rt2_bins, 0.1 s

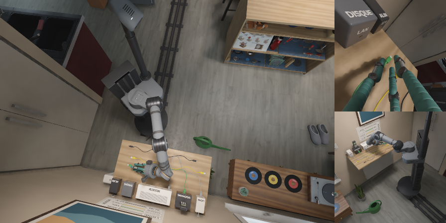R 410 -359 48, -64 -58 -50, -38 -32 87, 30. Base. Camera 567 -62 1368, -23 13 -96, 66 75 -6

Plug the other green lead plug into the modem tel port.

0 127 127 128 129 128 126 195 128 128 128
